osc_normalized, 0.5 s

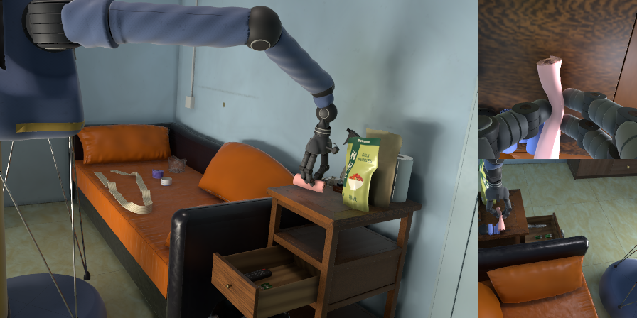R 950 -406 363, -1 10 -99, -100 -6 0, 7, tips 0 -17 177, 15 13 178, -15 12 179. Camera -146 -1538 774, 54 81 -22, 84 -54 8

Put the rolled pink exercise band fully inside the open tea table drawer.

[-0.130, -0.002, 0.166, 0.000, 0.000, 0.000, 0.99, 0.000, 0.000, 0.000, 0.000, 0.000, 0.000, 0.000, 0.000, 0.000]
